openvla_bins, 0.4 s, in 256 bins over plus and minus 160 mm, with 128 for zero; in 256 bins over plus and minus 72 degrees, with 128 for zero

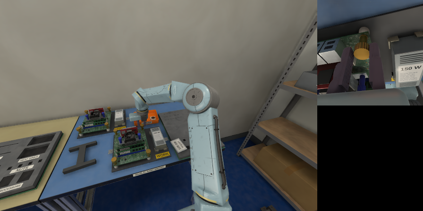R -93 118 716, 0 85 53, 97 -13 22, 25. Camera 527, 0 -85 -53

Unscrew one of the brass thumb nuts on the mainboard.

129 128 127 128 135 132 128
